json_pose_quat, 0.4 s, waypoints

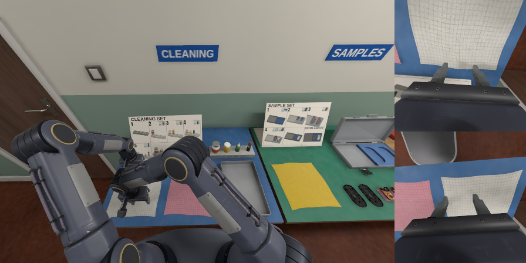R 307 259 83, 1 0 -100, -2 100 0, 60. L 489 327 61, 0 0 -100, -2 100 0, 60. Base. Camera 54 1 805, 70 -2 -71, -2 -100 0
{"right": {"position": [0.307, 0.259, 0.083], "rotation": [0.005, -0.009, 1.000, -0.002], "gripper": 0.060}, "left": {"position": [0.489, 0.327, 0.061], "rotation": [0.001, 0.011, -1.000, 0.001], "gripper": 0.060}, "base": [0.000, 0.000, 0.000]}

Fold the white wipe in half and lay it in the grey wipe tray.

{"right": {"position": [0.298, 0.320, 0.062], "rotation": [0.000, -0.012, 1.000, -0.002]}, "left": {"position": [0.490, 0.327, 0.061], "rotation": [0.001, 0.012, -1.000, 0.000]}}
